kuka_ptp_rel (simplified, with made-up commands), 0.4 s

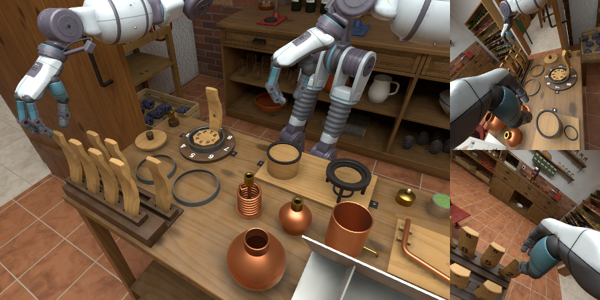R joints 70 10 -34 40 40 -54 -9, 994 -133 256, 8 3 -100, 94 34 9, 26, tips 21 35 153, 30 81 155, 6 81 154. L joints 38 68 -45 136 49 -63 33, 475 210 284, 0 0 -100, -87 50 0, 25, tips 21 -36 153, 30 -81 155, 6 -80 155. Torso joints 569. Base. Camera 996 644 654, -44 -63 -64, -79 61 -6

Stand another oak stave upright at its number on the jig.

R: PTP_REL {A1 -0.05, A2 -0.60, A3 0.11, A4 -1.94, A5 0.17, A6 1.46, A7 -1.01}
R: GRIP(17.6)
R: SET_thumb({thumb_x 0.4, thumb_y 6.8, thumb_z -1.5})
R: SET_index({index_x 0.0, index_y -4.8, index_z -1.5})
L: PTP_REL {A1 -0.01, A2 0.02, A3 0.01, A4 -0.04, A5 0.04, A6 0.05, A7 -0.04}
L: GRIP(24.7)
